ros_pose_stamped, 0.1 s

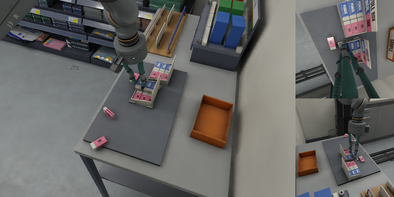R 638 -216 913, 14 -13 -98, 46 -87 18, 29. Camera 122 -396 1483, 60 17 -78, 31 -95 4
pose: {position: {x: 0.6377, y: -0.2157, z: 0.9129}, orientation: {x: 0.965, y: 0.245, z: 0.052, w: 0.083}}
gripper: {position: 0.0286}

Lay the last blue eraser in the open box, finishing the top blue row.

pose: {position: {x: 0.6395, y: -0.2174, z: 0.9134}, orientation: {x: 0.961, y: 0.258, z: 0.057, w: 0.086}}
gripper: {position: 0.0260}
